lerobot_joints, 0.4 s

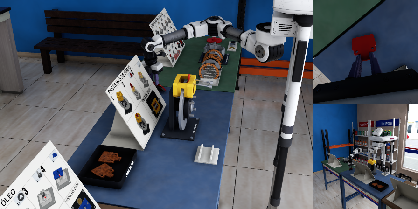R joints 43 95 -101 83 -88 88 148, 810 -56 69, -6 -16 -99, -95 31 1, 22. Torso joints 664. Base. Camera 191 1761 943, 28 -84 -47, -95 -31 -2
{"j1.pos": 42.7, "j2.pos": 94.9, "j3.pos": -101.0, "j4.pos": 83.0, "j5.pos": -88.3, "j6.pos": 88.3, "j7.pos": 147.8, "grip.pos": 20, "t1.pos": 664.5, "forward.pos": 0.0, "left.pos": 0.0, "turn_left.pos": 0.0}

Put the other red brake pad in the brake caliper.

{"j1.pos": 43.7, "j2.pos": 96.4, "j3.pos": -99.3, "j4.pos": 84.8, "j5.pos": -86.9, "j6.pos": 89.0, "j7.pos": 145.8, "grip.pos": 11, "t1.pos": 664.5, "forward.pos": -0.1, "left.pos": 0.2, "turn_left.pos": 0.0}
